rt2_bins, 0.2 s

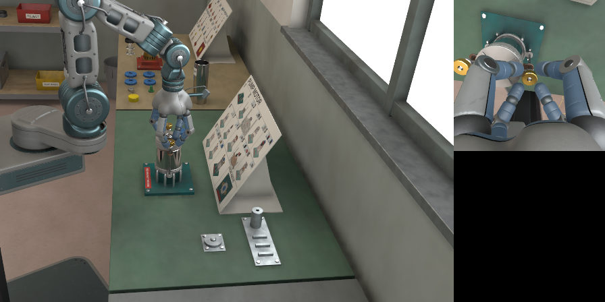R 374 -197 181, 0 0 -100, -88 -47 0, 32, tips 0 -25 157, 26 0 157, 0 25 158, -25 0 157. Base. Camera -338 -1310 919, 55 66 -50, 80 -60 8

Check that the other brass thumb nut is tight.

0 128 128 135 128 128 128 204 128 128 128 128 128 128 128 128 128 128 128 128 128 128 128
